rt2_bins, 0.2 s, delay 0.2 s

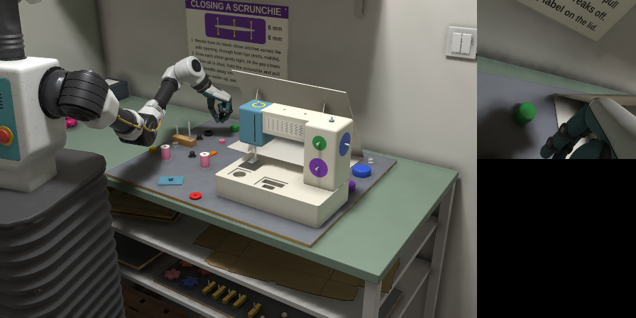R 671 -261 887, 0 0 -100, 65 -76 0, 0, tips 14 39 124, 24 52 126, 6 52 125, -10 41 61, -21 40 55. Base. Camera -993 -963 1570, 85 32 -42, 35 -94 -2

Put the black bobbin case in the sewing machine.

0 132 141 128 128 128 128 134 129 129 128 126 132 128 128 131 128 128 128 129 128 128 129 128 128 128
